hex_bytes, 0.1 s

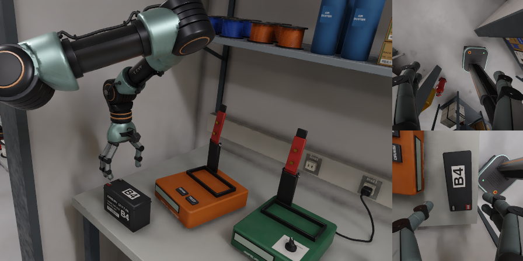R -172 474 820, 6 100 -6, -68 0 -73, 88, tips 0 -53 145, 12 52 147, -12 52 147. L -873 226 760, 0 100 0, 100 0 5, 126, tips 0 75 145, 12 -74 147, -12 -74 147. Camera 634, 4 38 93, 100 -10 0

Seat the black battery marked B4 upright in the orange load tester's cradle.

80580C80F8008008004CC800800800800800800800800800800800800800800800000800800800800800800800800800
